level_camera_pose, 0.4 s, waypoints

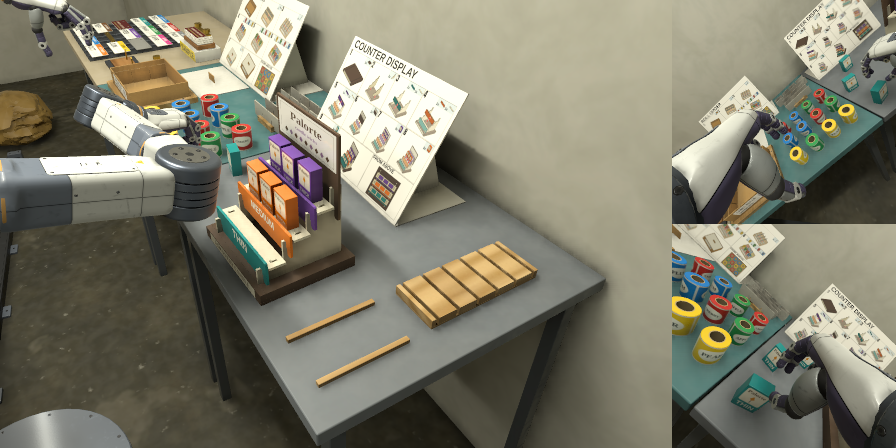R -341 562 1045, 22 95 22, 66 -31 68, 35, tips 14 22 124, 24 72 125, 6 72 125, -10 40 66, -22 39 60. L -621 390 1234, 17 98 6, -92 18 -36, 76, tips 15 -1 125, 24 -92 125, 6 -92 125, -10 -40 66, -21 -39 59. Base. Camera 664, 0 59 81, 100 0 0
R415641511522595522566469568035t500500500i500500500m500500500r500500500l500500500 L345598558517598506408518464076t500500500i500500500m500500500r500500500l500500500 B500500500

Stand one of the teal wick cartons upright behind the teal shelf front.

R412642514522595522566469568035r500500499 Lt500500499
